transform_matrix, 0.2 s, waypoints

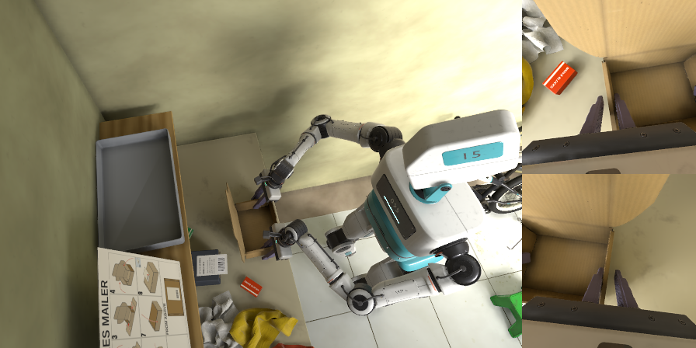R 510 -301 811, 42 0 -91, -9 -99 -4, 26. L 543 -83 807, 39 -8 -92, -13 -99 3, 26. Base. Camera 715 287 2235, -17 -44 -88, -95 32 2
right matrix: 0.901 -0.094 0.423 0.510 -0.102 -0.995 -0.004 -0.301 0.421 -0.040 -0.906 0.811; gripper: 0.026
left matrix: 0.912 -0.127 0.389 0.543 -0.104 -0.991 -0.078 -0.083 0.396 0.031 -0.918 0.807; gripper: 0.026
base: 0.000 0.000 0.000

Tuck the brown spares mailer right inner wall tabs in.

right matrix: 0.910 -0.103 0.402 0.511 -0.099 -0.995 -0.031 -0.294 0.403 -0.012 -0.915 0.810
left matrix: 0.915 -0.118 0.386 0.543 -0.105 -0.993 -0.054 -0.085 0.390 0.008 -0.921 0.806
